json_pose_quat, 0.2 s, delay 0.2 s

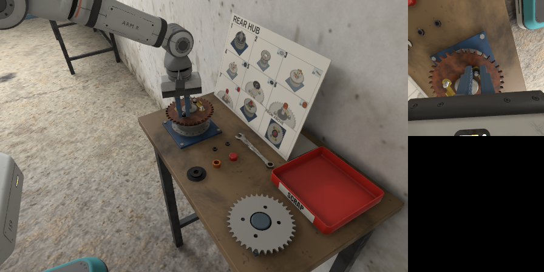R 675 97 96, 0 0 -100, -98 19 1, 12. Base. Camera 498 -594 605, 25 72 -65, 93 -36 -4
{"arm": {"position": [0.675, 0.097, 0.096], "rotation": [0.001, 0.637, -0.771, -0.003], "gripper": 0.012}, "base": [0.000, 0.000, 0.000]}

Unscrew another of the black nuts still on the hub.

{"arm": {"position": [0.679, 0.099, 0.096], "rotation": [0.002, 0.926, -0.377, -0.002], "gripper": 0.009}}
